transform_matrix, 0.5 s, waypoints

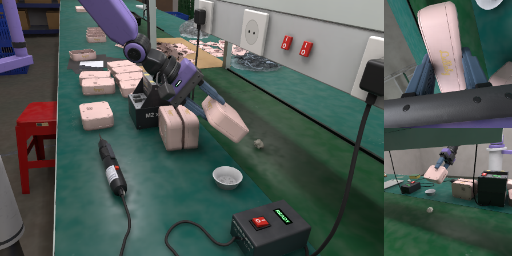R 571 238 168, 68 37 -63, -53 -33 -78, 42. Camera 755 -351 441, -32 82 -47, 92 39 4
matrix: 0.498 -0.532 0.684 0.571 -0.867 -0.330 0.374 0.238 0.027 -0.779 -0.626 0.168; gripper: 0.042

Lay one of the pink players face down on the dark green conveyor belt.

matrix: 0.436 -0.426 0.793 0.664 -0.900 -0.222 0.376 0.289 0.016 -0.877 -0.480 0.120; gripper: 0.038
